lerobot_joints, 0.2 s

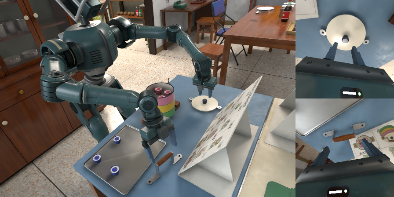R joints 95 31 -110 70 -92 66 -126, 622 -225 111, 26 -5 -97, 22 98 1, 101. L joints 87 26 -103 62 -97 85 -51, 583 241 72, 0 26 -97, -100 0 0, 44. Torso joints 349. Base. Camera 899 -582 667, -55 61 -57, 79 61 -11
{"right_j1.pos": 95.4, "right_j2.pos": 31.3, "right_j3.pos": -110.0, "right_j4.pos": 70.3, "right_j5.pos": -92.0, "right_j6.pos": 65.8, "right_j7.pos": -126.1, "right_grip.pos": 92, "left_j1.pos": 87.1, "left_j2.pos": 25.6, "left_j3.pos": -103.4, "left_j4.pos": 62.5, "left_j5.pos": -97.4, "left_j6.pos": 85.1, "left_j7.pos": -51.5, "left_grip.pos": 40, "t1.pos": 348.8, "forward.pos": 0.0, "left.pos": 0.0, "turn_left.pos": 0.0}

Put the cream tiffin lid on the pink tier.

{"right_j1.pos": 95.4, "right_j2.pos": 31.2, "right_j3.pos": -110.0, "right_j4.pos": 70.3, "right_j5.pos": -91.9, "right_j6.pos": 65.8, "right_j7.pos": -126.1, "right_grip.pos": 92, "left_j1.pos": 85.9, "left_j2.pos": 25.2, "left_j3.pos": -103.7, "left_j4.pos": 61.5, "left_j5.pos": -97.8, "left_j6.pos": 84.0, "left_j7.pos": -51.2, "left_grip.pos": 40, "t1.pos": 348.8, "forward.pos": 0.1, "left.pos": 0.0, "turn_left.pos": 0.0}
